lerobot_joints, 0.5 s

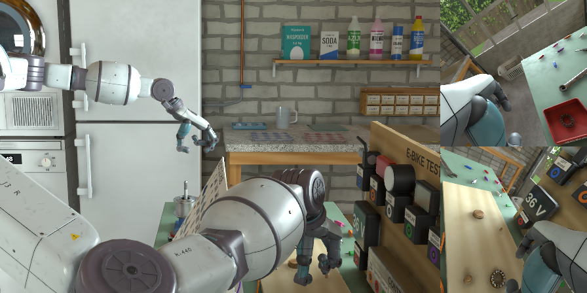R joints 72 36 -61 91 -127 61 -166, 789 -84 79, -1 -1 -100, 82 57 -1, 27, tips 24 25 134, 25 91 135, 8 54 93. L joints 73 86 -64 82 92 -44 -5, 655 737 173, 0 0 -100, -100 -2 0, 28, tips 24 -25 133, 24 -92 135, 9 -55 92. Torso joints 521. Base. Camera 389 -1052 584, 19 96 -21, 98 -19 1
{"right_j1.pos": 71.7, "right_j2.pos": 35.7, "right_j3.pos": -61.0, "right_j4.pos": 91.5, "right_j5.pos": -126.5, "right_j6.pos": 61.1, "right_j7.pos": -166.2, "right_grip.pos": 23, "right_thumb_x.pos": 24.1, "right_thumb_y.pos": 25.0, "right_thumb_z.pos": 133.6, "right_index_x.pos": 24.6, "right_index_y.pos": 91.4, "right_index_z.pos": 135.1, "right_middle_x.pos": 8.1, "right_middle_y.pos": 54.3, "right_middle_z.pos": 93.0, "left_j1.pos": 72.6, "left_j2.pos": 85.5, "left_j3.pos": -64.3, "left_j4.pos": 81.6, "left_j5.pos": 91.8, "left_j6.pos": -44.2, "left_j7.pos": -4.9, "left_grip.pos": 24, "left_thumb_x.pos": 23.9, "left_thumb_y.pos": -24.6, "left_thumb_z.pos": 133.0, "left_index_x.pos": 24.5, "left_index_y.pos": -92.0, "left_index_z.pos": 134.7, "left_middle_x.pos": 8.9, "left_middle_y.pos": -54.7, "left_middle_z.pos": 92.5, "t1.pos": 520.6, "forward.pos": 0.0, "left.pos": 0.0, "turn_left.pos": 0.0}

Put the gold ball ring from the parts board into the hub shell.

{"right_j1.pos": 69.9, "right_j2.pos": 34.3, "right_j3.pos": -62.3, "right_j4.pos": 89.1, "right_j5.pos": -128.7, "right_j6.pos": 57.9, "right_j7.pos": -166.0, "right_grip.pos": 23, "right_thumb_x.pos": 24.7, "right_thumb_y.pos": 25.1, "right_thumb_z.pos": 133.0, "right_index_x.pos": 24.7, "right_index_y.pos": 91.2, "right_index_z.pos": 135.1, "right_middle_x.pos": 8.1, "right_middle_y.pos": 54.3, "right_middle_z.pos": 93.1, "left_j1.pos": 72.5, "left_j2.pos": 85.5, "left_j3.pos": -64.3, "left_j4.pos": 81.5, "left_j5.pos": 91.7, "left_j6.pos": -44.3, "left_j7.pos": -4.7, "left_grip.pos": 24, "left_thumb_x.pos": 23.9, "left_thumb_y.pos": -24.5, "left_thumb_z.pos": 133.0, "left_index_x.pos": 24.0, "left_index_y.pos": -91.3, "left_index_z.pos": 134.6, "left_middle_x.pos": 8.9, "left_middle_y.pos": -54.7, "left_middle_z.pos": 92.6, "t1.pos": 520.7, "forward.pos": 0.0, "left.pos": 0.1, "turn_left.pos": 0.0}
